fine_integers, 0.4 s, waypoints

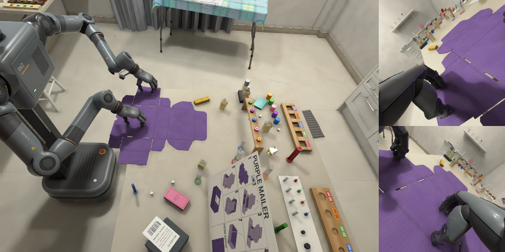R 495 -34 20, 2 -2 -100, 99 11 2, 55, tips 17 12 124, 27 83 125, 6 83 124, -16 84 121. L 536 211 20, 2 4 -100, -99 10 -2, 48, tips 16 -14 123, 26 -76 124, 6 -80 124, -16 -83 121. Base. Camera 718 -746 941, 6 60 -80, 100 -2 6
49489,-3389,1953,20831,23153,-1,5499,1695,1160,12409,2687,8322,12459,560,8297,12441,-1592,8402,12072,53650,21112,1953,-20779,23042,202,4800,1639,-1370,12342,2623,-7630,12418,560,-8010,12393,-1586,-8332,12054,0,0,0

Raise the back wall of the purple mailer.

49804,-3377,1663,20193,23666,80,5361,1691,1233,12362,2665,8283,12463,560,8259,12464,-1635,8379,12072,52592,21373,1297,-21452,22444,225,4588,1707,-1662,12325,2709,-7977,12460,560,-8145,12434,-1618,-8387,12053,0,0,0
